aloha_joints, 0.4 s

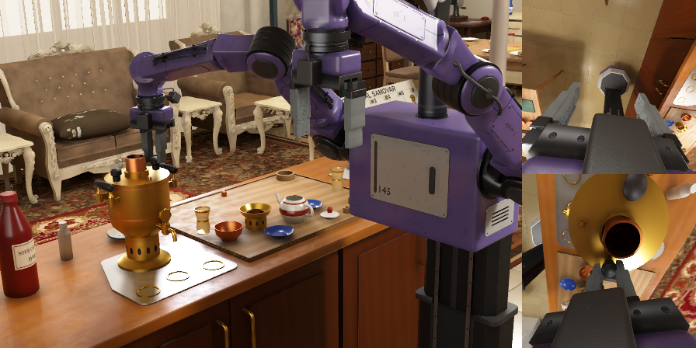R joints 140 -2 -70 93 67 -91 -73, 367 -576 1193, 0 0 -100, 42 -91 0, 24. L joints 141 -3 19 26 54 -155 78, 560 170 1409, 0 0 -100, 0 -100 0, 94. Torso joints 827. Base. Camera 1360 912 1684, -64 -71 -29, -74 68 -3
[2.452, -0.046, 0.338, 0.448, 0.951, -2.702, 1.355, 1.00, 2.436, -0.042, -1.226, 1.631, 1.169, -1.595, -1.280, 0.26, 0.827, 0.000, 0.000, 0.000]

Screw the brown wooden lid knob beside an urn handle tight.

[2.448, -0.048, 0.340, 0.439, 0.960, -2.715, 1.367, 1.00, 2.355, -0.067, -1.298, 1.637, 1.286, -1.649, -0.254, 0.00, 0.827, 0.000, 0.000, 0.000]
